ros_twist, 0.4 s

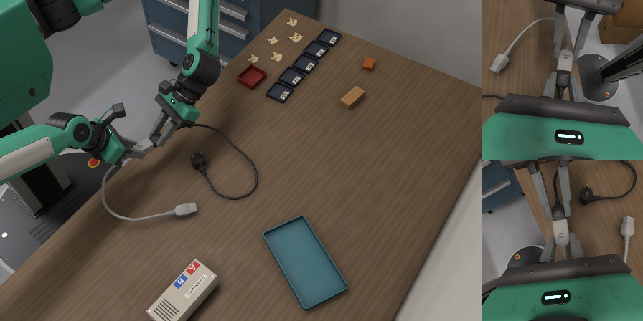R 448 140 91, 12 56 -82, 98 -20 0, 28. L 461 200 90, -15 -72 -68, -98 20 0, 25. Camera 1114 -191 1011, -40 42 -82, 76 65 -4

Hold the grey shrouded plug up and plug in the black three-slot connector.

right_twist: {linear: {x: 0.000, y: 0.001, z: 0.000}, angular: {x: 0.00, y: 0.00, z: 0.00}}
right_gripper: {position: 0.050}
left_twist: {linear: {x: 0.000, y: -0.001, z: 0.002}, angular: {x: 0.00, y: 0.00, z: 0.00}}
left_gripper: {position: 0.000}
